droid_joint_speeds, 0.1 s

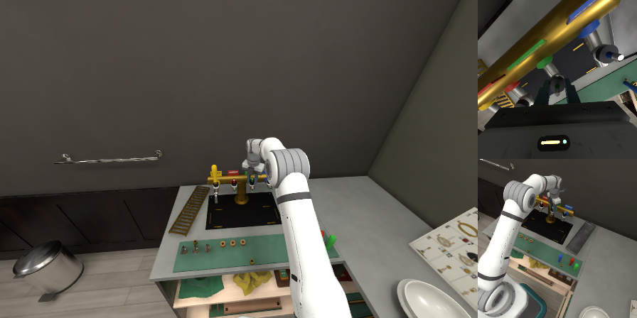R joints -15 48 66 0 66 33, 712 178 225, 0 0 -100, -31 -95 0, 28. Torso joints 552. Base. Camera 13 162 806, 84 11 -53, 13 -99 0

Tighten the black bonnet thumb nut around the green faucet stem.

[0.00, 0.00, 0.01, -0.01, -0.01, 2.03, 1.00, 0.000, 0.000, 0.000, 0.00]
